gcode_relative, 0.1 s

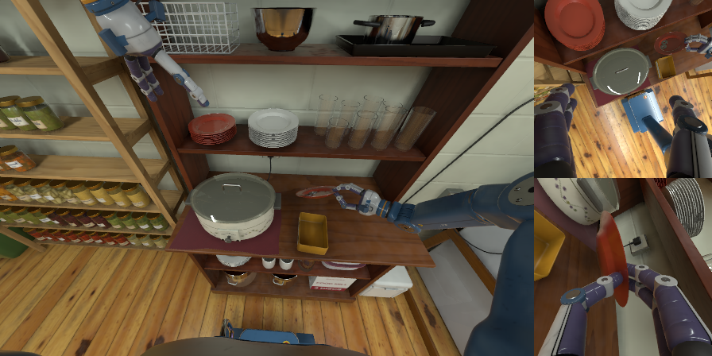R 646 -244 178, 61 77 -20, 40 -8 91, 0, tips 0 -8 142, 12 7 147, -12 7 147. L 551 224 566, 28 -19 -94, -41 -91 6, 126, tips 0 75 145, 12 -74 147, -12 -74 147. Camera 164 4 705, 72 4 -70, 6 -100 0

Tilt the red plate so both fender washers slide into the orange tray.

T1 G91 G1 X-11.8 Y3.2 Z8.3 A0.4 B3.8 C0.5 S0.0
